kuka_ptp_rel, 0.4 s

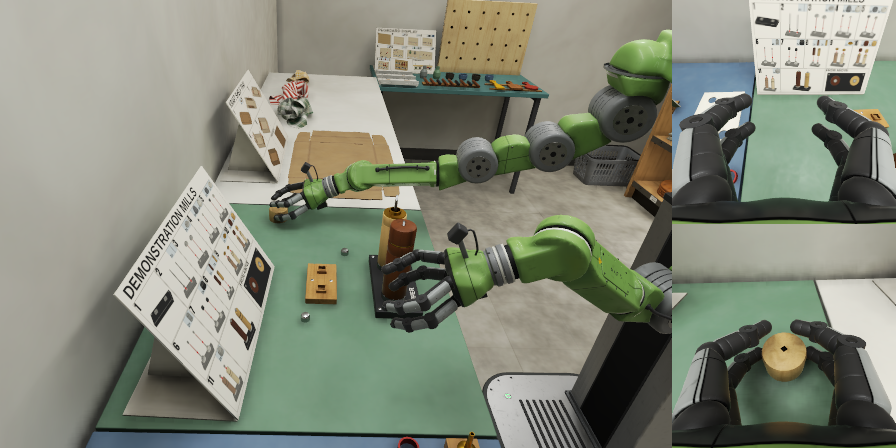R joints 10 54 5 22 34 -20 64, 900 -303 843, 91 -1 -40, -1 -100 0, 19, tips 18 -20 144, 18 15 143, -18 32 146, -18 -32 146. L joints 16 -24 86 64 42 -76 93, 660 275 1015, 90 -8 -44, -9 -100 0, 71, tips 18 44 147, 18 -43 147, -18 -43 147, -18 43 147. Torso joints 594. Base. Camera 787 821 1480, -4 -85 -52, -100 2 5

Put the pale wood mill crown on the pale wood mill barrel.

R: PTP_REL {A1 -0.04, A2 -0.46, A3 0.54, A4 0.09, A5 -0.35, A6 -0.16, A7 0.46}
R: GRIP(42.4)
R: SET_thumb({thumb_x 0.0, thumb_y -4.9, thumb_z 1.7})
R: SET_index({index_x 0.0, index_y 7.7, index_z 2.1})
R: SET_middle({middle_x 0.0, middle_y 4.9, middle_z 1.8})
R: SET_ring({ring_x 0.0, ring_y -5.0, ring_z 1.9})
L: GRIP(71.0)
